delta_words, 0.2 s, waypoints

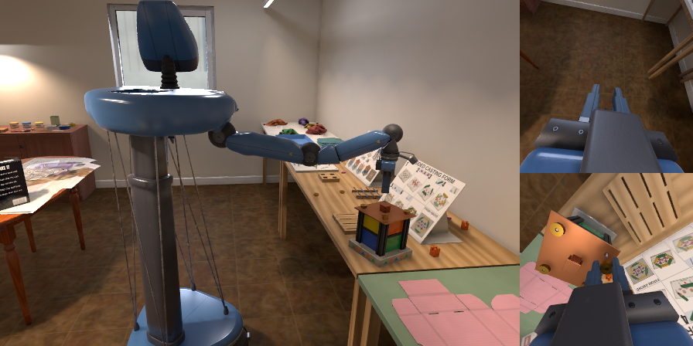R 505 481 1265, 0 100 -1, 36 0 93, 22. L -547 467 2028, -2 65 76, 100 0 3, 26. Base. Camera 1523, 0 31 95, 100 -1 0

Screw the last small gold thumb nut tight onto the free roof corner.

R up 2 tipaway 0 close 10 L right 0 B500500500
